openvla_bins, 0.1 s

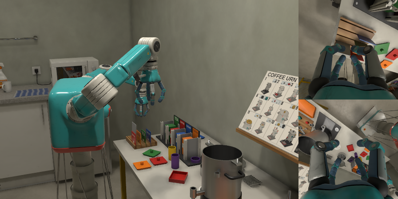R 6 2 1256, 3 97 24, -17 -23 96, 60, tips 0 -37 123, 36 0 123, 0 36 123, -36 0 123. L -51 100 2083, -1 97 23, 100 2 -6, 23, tips 0 18 123, 19 0 123, 0 -18 123, -19 0 123. Base. Camera 784, -2 -97 -24

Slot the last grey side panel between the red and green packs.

128 128 128 128 128 128 120 128 128 128 128 128 128 128 128 128 128 128 128 120 128 127 128 140 131 47 128 128 128 128 128 128 128 128 128 128 128 128 128 128 128
